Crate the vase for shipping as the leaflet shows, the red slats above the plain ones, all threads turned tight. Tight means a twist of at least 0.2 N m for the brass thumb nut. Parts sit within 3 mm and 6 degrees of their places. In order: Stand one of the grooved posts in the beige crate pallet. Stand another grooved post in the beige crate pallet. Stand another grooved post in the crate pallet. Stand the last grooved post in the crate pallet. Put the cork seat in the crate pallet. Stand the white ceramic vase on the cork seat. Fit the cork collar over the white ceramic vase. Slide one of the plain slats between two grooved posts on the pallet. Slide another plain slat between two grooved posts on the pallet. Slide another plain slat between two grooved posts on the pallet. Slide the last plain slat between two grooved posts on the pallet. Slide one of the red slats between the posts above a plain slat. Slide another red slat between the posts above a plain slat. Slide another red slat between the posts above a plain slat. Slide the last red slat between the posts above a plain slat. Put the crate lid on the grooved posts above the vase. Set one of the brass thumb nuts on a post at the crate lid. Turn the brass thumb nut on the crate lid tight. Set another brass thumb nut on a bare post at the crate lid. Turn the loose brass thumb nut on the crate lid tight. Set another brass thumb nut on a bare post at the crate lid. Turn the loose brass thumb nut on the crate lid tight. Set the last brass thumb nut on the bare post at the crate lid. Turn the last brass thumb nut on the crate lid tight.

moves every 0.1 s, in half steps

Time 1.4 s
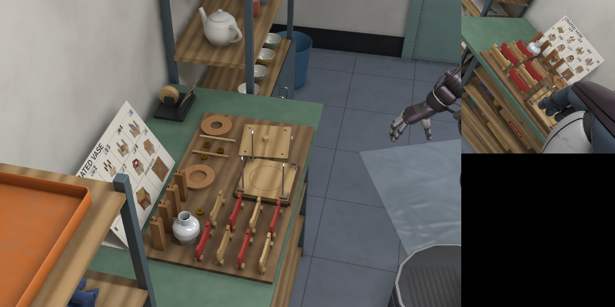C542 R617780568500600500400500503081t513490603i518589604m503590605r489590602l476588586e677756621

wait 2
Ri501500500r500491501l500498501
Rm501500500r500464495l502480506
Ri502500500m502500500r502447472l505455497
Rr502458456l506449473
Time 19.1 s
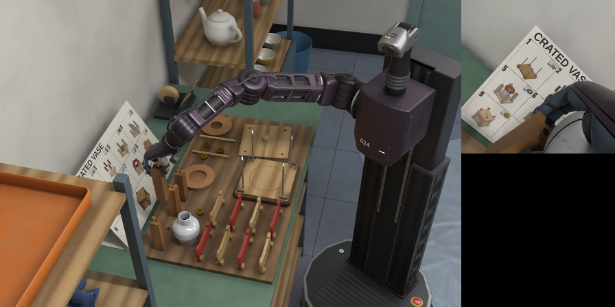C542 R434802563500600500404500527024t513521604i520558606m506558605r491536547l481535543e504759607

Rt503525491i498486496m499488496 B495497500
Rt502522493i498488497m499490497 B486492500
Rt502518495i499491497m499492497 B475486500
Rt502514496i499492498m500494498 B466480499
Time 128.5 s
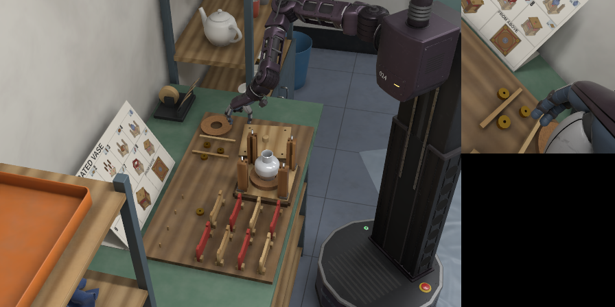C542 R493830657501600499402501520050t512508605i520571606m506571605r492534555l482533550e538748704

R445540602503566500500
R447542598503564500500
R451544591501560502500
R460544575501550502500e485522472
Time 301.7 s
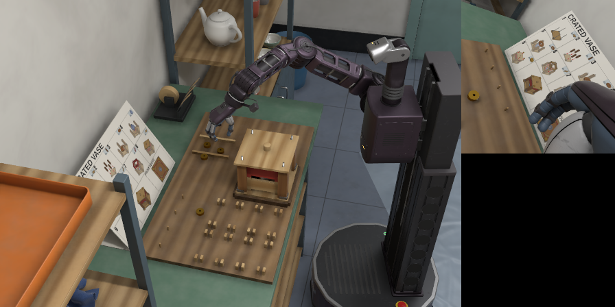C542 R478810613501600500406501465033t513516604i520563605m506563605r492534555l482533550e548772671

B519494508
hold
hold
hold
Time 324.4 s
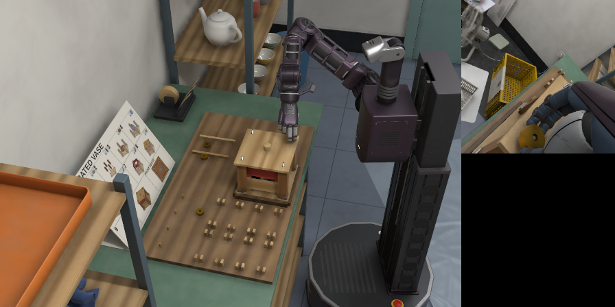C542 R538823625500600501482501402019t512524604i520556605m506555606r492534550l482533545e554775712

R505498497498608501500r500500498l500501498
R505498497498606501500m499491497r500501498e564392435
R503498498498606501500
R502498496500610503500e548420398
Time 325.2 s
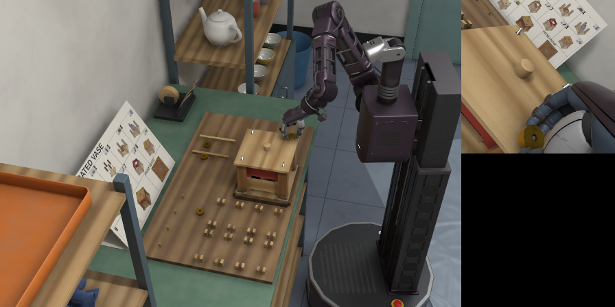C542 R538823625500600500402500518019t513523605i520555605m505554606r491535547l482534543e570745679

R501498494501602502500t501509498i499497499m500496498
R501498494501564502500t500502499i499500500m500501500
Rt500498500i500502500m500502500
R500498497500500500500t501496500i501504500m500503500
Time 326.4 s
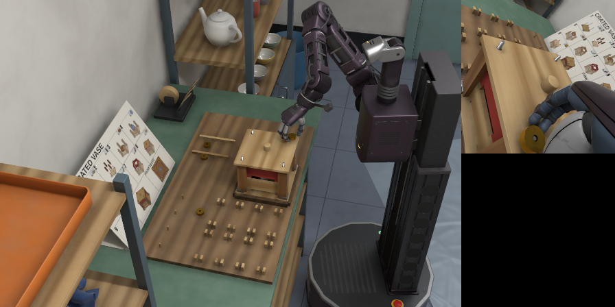C542 R538823624500600501413501450034t512516605i520562605m505562605r491534553l482533548e563756700

R500500500500394500500l500500501
R500500497499396498500r500500502l500500501
R498500497499396498500
R499502498500392497500l501500501
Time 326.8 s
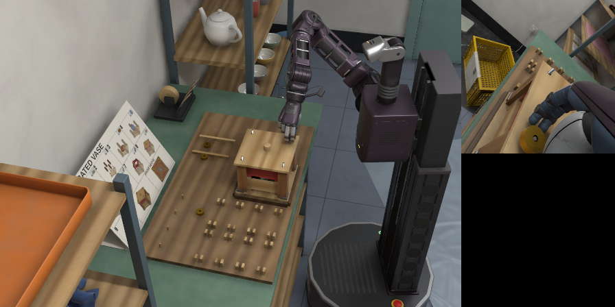C542 R538823625499600501471501404033t512516605i520562605m505562605r491534555l481533549e555773712

R499502498500390497500e442584487
R500500497499388498500
R502498496500396500500t500508500i500493500m500493500
R502500496502426499500t500503500i500499500m500499500
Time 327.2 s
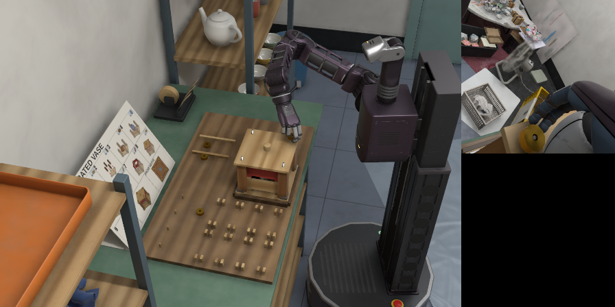C542 R538823625499600500546500411030t513518605i520561605m505560605r491534555l482533550e544788706

R503500498502458499500t501507498i500497499m500497499r500500499l500500499
Rt500505500i500495500m500495500r500499500l500499500
R503500498500496500500t500503500i500496500m500496500
Rt500497500i500496500m500501500l500500501
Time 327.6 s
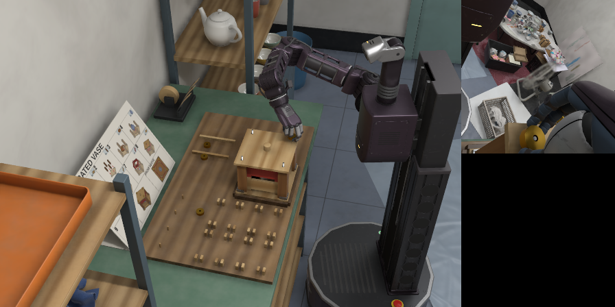C542 R538823625500600500562500421021t513522605i520556605m505557605r492533555l482532550e541791703

Rt500503499i499500500m500499499
Rt501509498i499498500m500496499r500501498l500501498
Ri499497499r500500497l501500498
Rt500506499i500497499m500497499l501500498
R500500497t500507499i500496499m500496499r500500498l501500498
Rr500500498
Rt500509498i499495499m500495499r500500498l500500498
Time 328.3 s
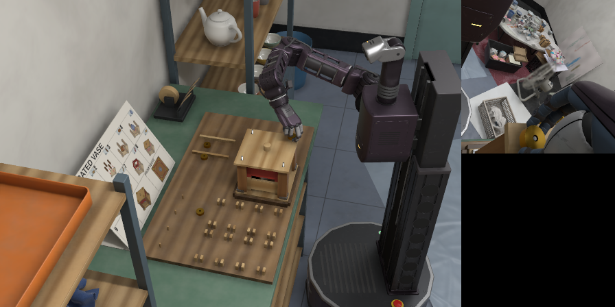C542 R538823625500600500562500421020t513523604i520556605m505556605r492534552l483533547e541791703

Rr500500498l500500498
hold
Rm500495498r500500498l500501498
R500502497500528500500e514482517
R500502497500572500500
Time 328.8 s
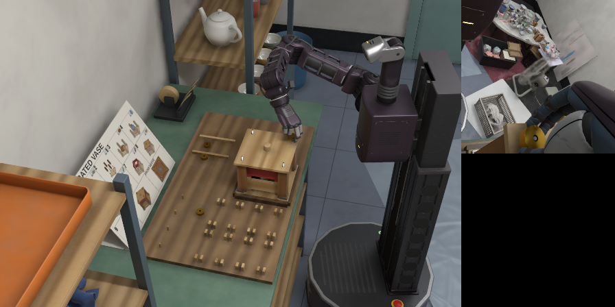C542 R538823625500600501550501413019t513523604i520555605m505556605r492533549l482534544e542789704

R500500497500604500500t500510498r500501499l500501499
R500500497500614500500t500511497i500495498m500494498e560428541
R499500496500612500500t500512497i500494499m500493498
R501500494498608501500t501513496i499494498r500501499e569392491
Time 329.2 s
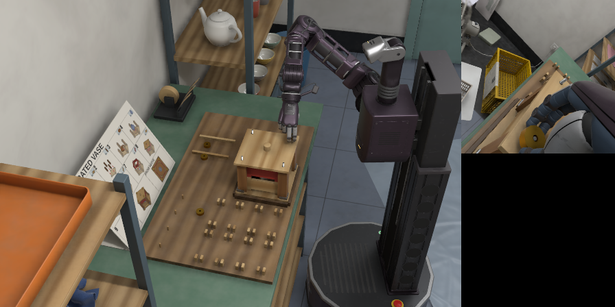C542 R538823624500600501474501404019t513523604i520554605m505556605r492534548l482535543e553775712

R502500496498604501500
R500500497498604501500e563392441
R500500497500606500500i499495499r499501499
R500500497500610500500
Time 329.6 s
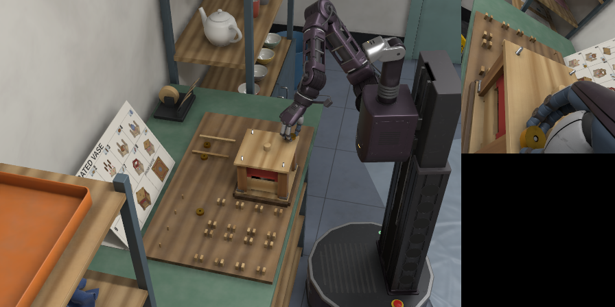C542 R538823624501600501415501447019t512524604i520555605m505556605r491536547l482535543e566754701

R499500496498616501500
R498500497500616503500e515464389
R498500497501616502500
R499502498500616500500
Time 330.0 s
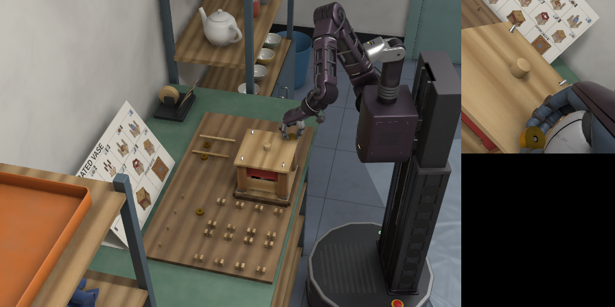C542 R538823624500600500404500526019t512523604i520554605m505556605r491536547l482535543e570745678

R500502497500604500500t501509498i500497499m500495498e518488400
R500500497500568500500t500502500i500499500m500499500
R502500499500528500500t500499500i500502500m500502500
R502500499500500500500t501496500i500504500m500503500
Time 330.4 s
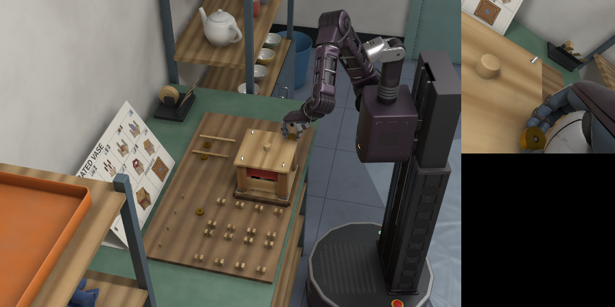C542 R538823624500600500422499563022t512522604i520556605m505558605r491536547l482535543e572743664

R502502499500476500500t501494500i500506500m500505500r500500501l500500501
R502500499499438498500i500506500r500500503l501498502
R502500499500406497500i500503500r501497504l501498503
R501500502500392500500r500499505l501498503e459534619
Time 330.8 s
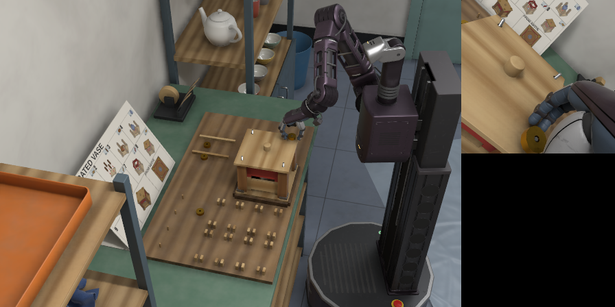C542 R538823624500600501402500518032t512517604i520562605m505562606r492534550l482533545e571744675

R501500502500388500500l500499504
R500500500499390498500r500500503
R502500499499392498500r500499502l500500502e471566611
R502500499500392500500r500500502e479566595
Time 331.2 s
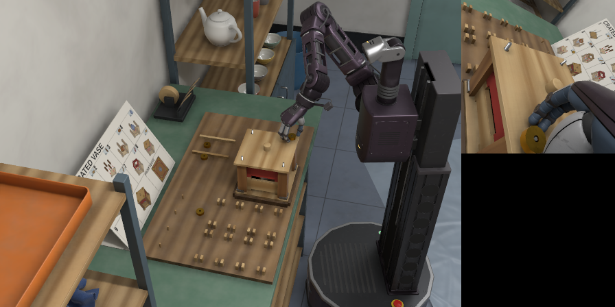C542 R538823624500600501417501444033t512517604i520562605m505562606r492533554l482532549e562756699

R500500500500392500500l500500501e478568577
R499500498499394498500
R498500497499396498500
R498500497499392498500
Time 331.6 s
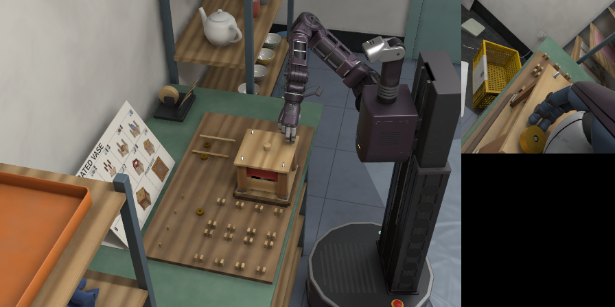C542 R538823624499600501479501402033t512517604i520562605m505562606r491534555l482532550e555772711

R499500498499390498500
R500500497500388497500e441578468
R500500497500394497500t500506500i500494500m500494500
R502500496499422498500t500510500i500490500e465534456
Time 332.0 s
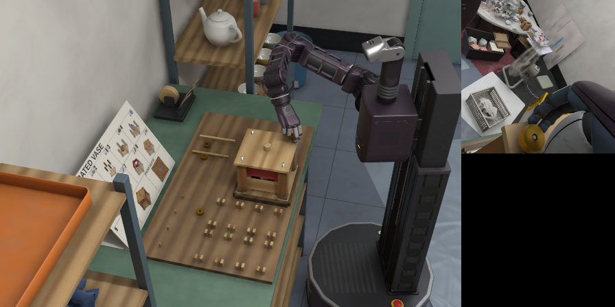C542 R538823624500600500551500414027t512520605i520558605m505559606r491534555l482532550e543788706

R503500498500456500500t500505500i500495500m500494500
R504500499500482500500t500504500i499500500m500494500
R502500499502494499500t501503499i499497499m500498499
R502500499t501508498i499494499m500497498r500500498l501501499
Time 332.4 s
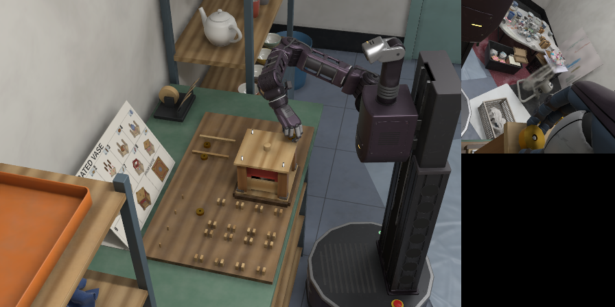C542 R538823624500600500562500422021t513523605i520557606m505556606r491534555l482532550e541791702

Rt501509497i499493498m500496497l501501498
Rt501510497i499493498m500495498r500500498
Rr500500498l501500498
R502498499501508502500m500496499r500500498l500500498
R502498499501546502500t500509498r500500498
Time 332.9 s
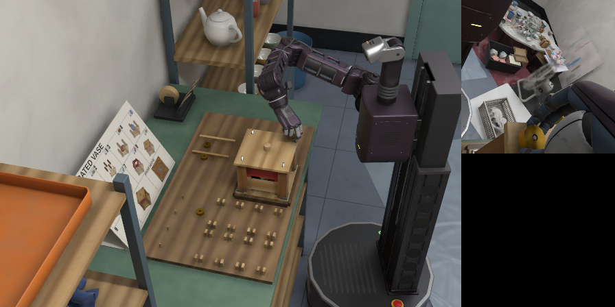C542 R538823624500600501561500420020t513523604i520556605m505555605r492534552l482533547e541790703

R504496499500588503500r500500498l500500498e546454555
R504496499500610503500
R504496499498614501500t503511497i499493498m500495498r500500498l500501498
R503496498498610501500t504512497i499492498m500494498r500501498e567404512
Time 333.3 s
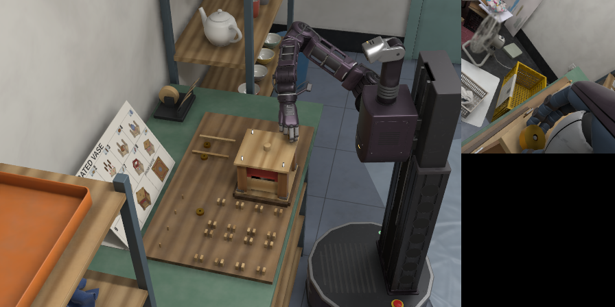C542 R538823625500600501495501400019t510524604i520556605m505556605r492534550l482534545e551779712

R503496498498604501500t504513497m499493498l500501498e571386482
R505496497498602501500r500501498
R504496495498604501500i499491498l500501499
R502496496498606501500r500501499e551412413
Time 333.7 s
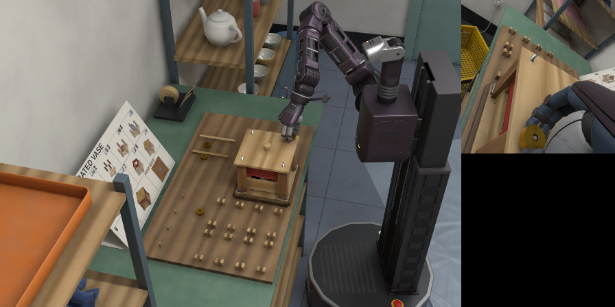C542 R538823624501600500429501430019t510524604i520555605m505555606r492535547l482535543e564757704

R502496496500612503500
R502498496501616502500
R501498494501616502500e506470391
R501498494501616502500t505513496
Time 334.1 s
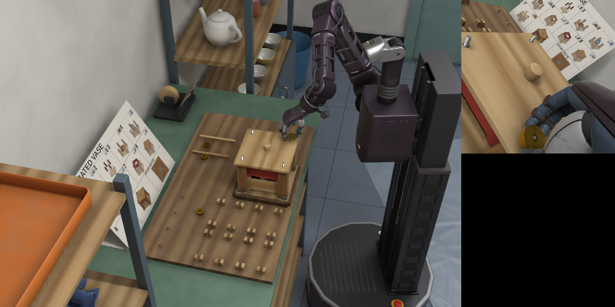C542 R538823624500600500400500503018t510524604i521555606m504555605r492536547l481535543e570745683

R499498496501614502500e517484385
R501496494501594502500t503507499i499496499m500497499
R502496496501556502500t500501500i500501500m500501500
R500498497t500498500i500502500m500502500
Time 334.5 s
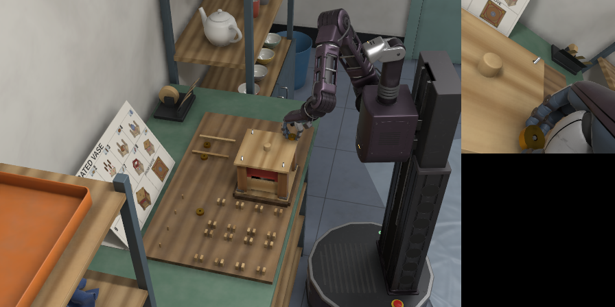C542 R538823624500600500421500561020t510523605i521556606m504556606r492536547l481535543e572743666

R500498497501496502500t500496500i500504500m500504500
R500498497500466500500t501493500i500507500m500507500r500500501l500500501
R500500500502426499500t502494500i499505500r500497503l501497503
R501502502502400499500t502497500m501503500r500498505l500499503
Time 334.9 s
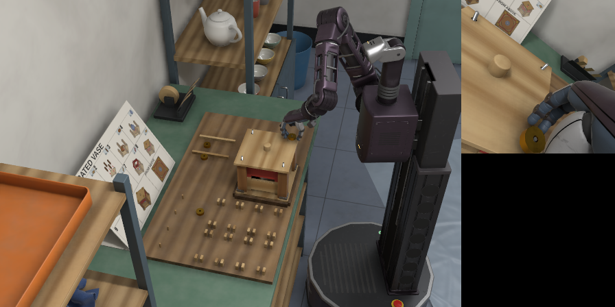C542 R538823624500600500409500541033t511517605i521562606m504562606r492535548l482534544e571744671

R503500500500392500500r500499503l501499505e459538619
R503500500500390500500r500500502
R500500500500390500500r500500502l500499503
R500500500500390500500
